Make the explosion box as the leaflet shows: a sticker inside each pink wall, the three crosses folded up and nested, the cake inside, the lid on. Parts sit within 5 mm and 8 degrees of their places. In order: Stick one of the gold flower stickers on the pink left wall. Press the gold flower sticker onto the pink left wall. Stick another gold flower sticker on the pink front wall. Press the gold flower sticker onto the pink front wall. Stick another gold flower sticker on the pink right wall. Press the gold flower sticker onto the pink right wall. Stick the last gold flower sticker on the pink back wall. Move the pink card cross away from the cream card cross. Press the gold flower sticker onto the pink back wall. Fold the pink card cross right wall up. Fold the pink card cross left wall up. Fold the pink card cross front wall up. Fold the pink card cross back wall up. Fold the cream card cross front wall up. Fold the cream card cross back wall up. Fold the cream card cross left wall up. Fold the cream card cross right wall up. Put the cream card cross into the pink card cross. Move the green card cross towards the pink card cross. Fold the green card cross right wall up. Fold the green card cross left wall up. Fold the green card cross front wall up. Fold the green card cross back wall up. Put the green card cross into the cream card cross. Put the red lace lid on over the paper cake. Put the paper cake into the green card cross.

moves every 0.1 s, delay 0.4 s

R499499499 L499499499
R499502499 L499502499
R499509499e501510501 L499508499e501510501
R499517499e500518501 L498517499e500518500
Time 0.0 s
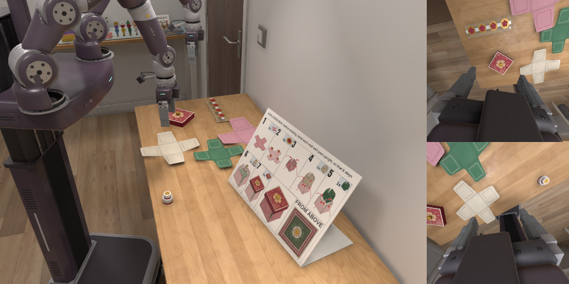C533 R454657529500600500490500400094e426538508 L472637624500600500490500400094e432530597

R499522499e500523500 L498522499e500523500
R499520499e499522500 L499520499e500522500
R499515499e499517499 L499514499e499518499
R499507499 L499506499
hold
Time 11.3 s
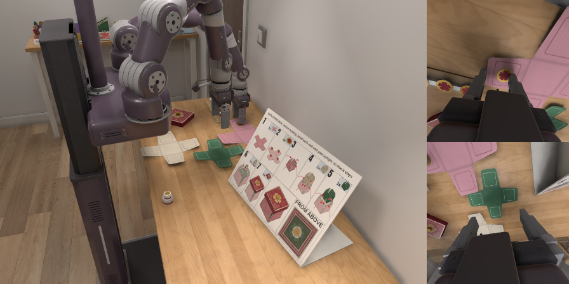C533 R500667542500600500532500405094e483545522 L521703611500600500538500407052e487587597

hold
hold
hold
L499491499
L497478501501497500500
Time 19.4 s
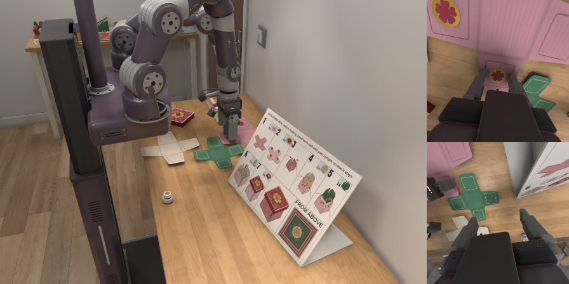C533 R506667523500600500532500405094e489543511 L510704575500600500537500407052e488580573

L499509499
L499505499
hold
hold
hold
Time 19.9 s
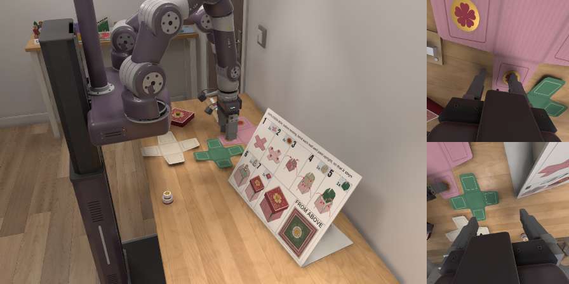C533 R506667523500600500532500405094e489543511 L507706582500600500537500407052e488582578

L499493499
L498482502501498500500
L497474513501491500500
L493475528500481500500
R498499500 L491484544500471500500
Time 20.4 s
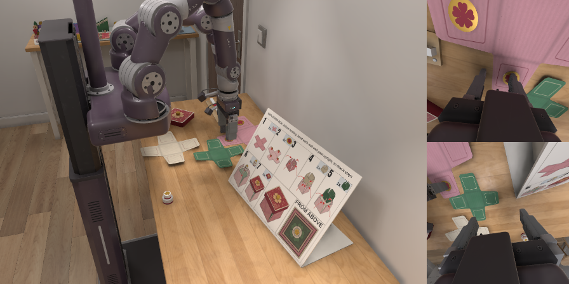C533 R506667523500600500532500405094e489543511 L507706582501600499537499407052e488583579

L489492556500464501500
L489495561500461501500
L488496562500460500500
L488496562501459500500
L488495562501459500500
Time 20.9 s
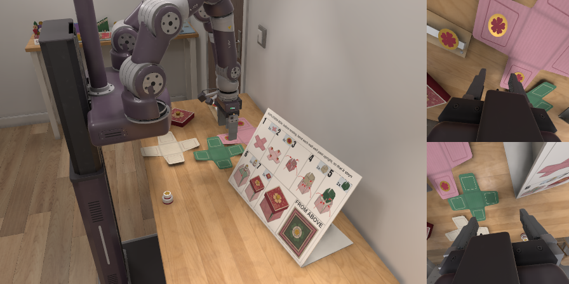C533 R506667523500600500532500405094e489543511 L505697592501600500558499419052e484573586

L488495562501460501500
L489495560501461500500
L490497548501469500500
L493497533501478500500
L496498517501488500500
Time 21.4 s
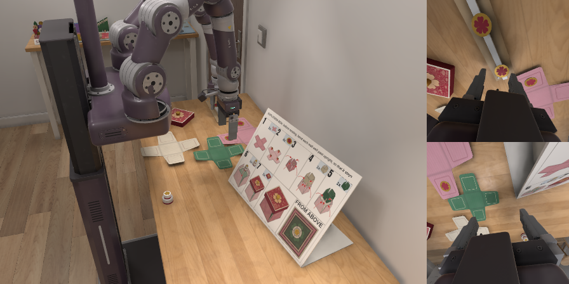C533 R506667523500600500532500405094e489543511 L499695624501600499597499477052e476574608

L498498506501495500500
hold
hold
hold
hold
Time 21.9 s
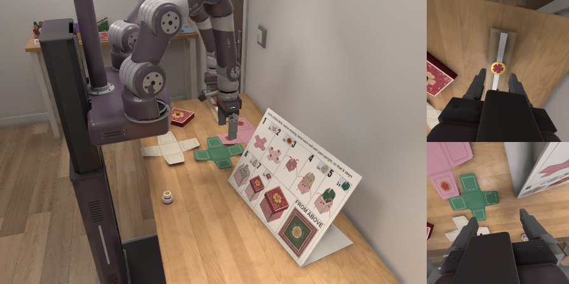C533 R506667524500600500532500405094e489543511 L495694645501600499597500525052e469577620

hold
L500499498
hold
hold
hold
L500509498500500501500
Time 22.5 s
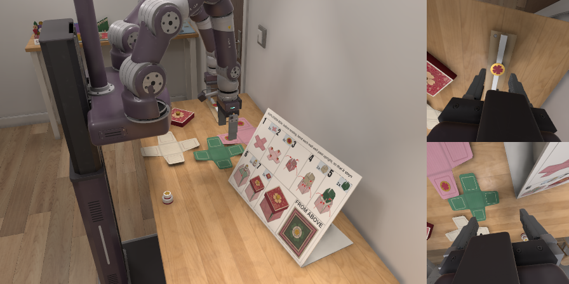C533 R506667524500600500532500405094e489543511 L495693646501600500597499526052e469577620

L500519498
L499524498
L499521498
L499512498
hold
hold
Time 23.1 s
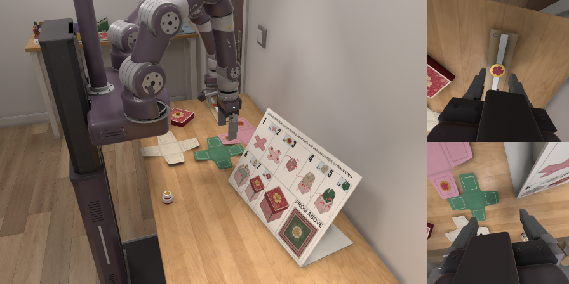C533 R506667523500600500532500405094e489543511 L495698645500600500597501525052e470581620

hold
L500499499501500500483
hold
L500499499500500500500
hold
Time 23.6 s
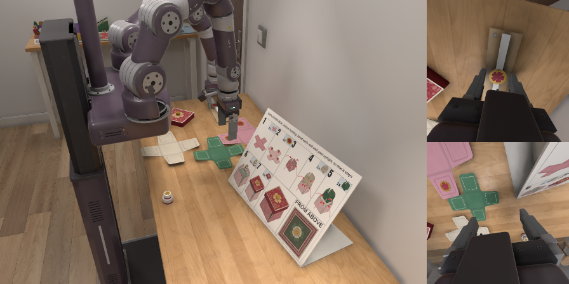C533 R506667523500600500532500405094e489543511 L495703645500600500597500525052e471586620

R498501497 L500497499
R491506488 L500488498500501500500
R483513479 L502479494500503500500
R478516474 L509479480500509500500
R479515474500501500500 L517486464500517500500
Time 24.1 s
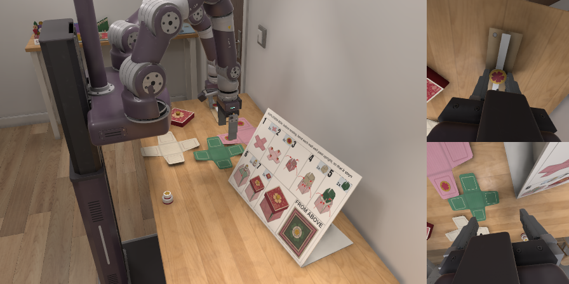C533 R506667524500600500532500405094e489543511 L495703645500600500597500526037e471586620

R487509483 L525493452500523500500
R495503493e505503501 L528497446500526500500e512498481
L529499443500527500500
L529499442500528500500
L529499442500528500500
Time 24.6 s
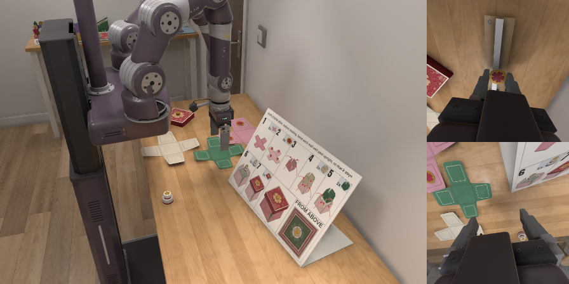C533 R498674514500600500531500405094e492546509 L499696638500600500599500513037e473578615

L529498443499528500500
L529499442499528500500
L530499443499528500500
L530499443499528500500
L530499443499528499500
